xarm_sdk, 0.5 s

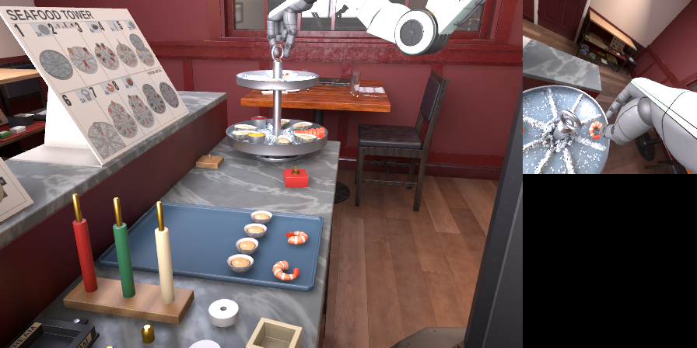R 252 -667 299, 2 -2 -100, 31 -95 3, 7, tips 20 38 149, 21 74 150, 8 53 89, -13 49 79. Base. Camera 959 430 404, -47 -81 -36, -86 50 0
arm.set_servo_cartesian([251.7, -667.0, 299.4, 178.5, -0.5, 18.2])
arm.set_gripper_position(50)
arm.move_thumb(19.8, 37.5, 148.8)
arm.move_index(21.1, 74.1, 150.4)
arm.move_middle(8.1, 52.9, 89.3)
arm.move_ring(-13.3, 48.7, 79.2)
base.move(0.0, 0.0, 0.0)

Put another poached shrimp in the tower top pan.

arm.set_servo_cartesian([251.8, -546.4, 311.0, 178.2, -2.1, 11.7])
arm.set_gripper_position(49)
arm.move_thumb(20.1, 37.1, 148.8)
arm.move_index(21.1, 74.4, 150.4)
arm.move_middle(8.1, 52.8, 89.3)
arm.move_ring(-13.3, 48.7, 78.5)
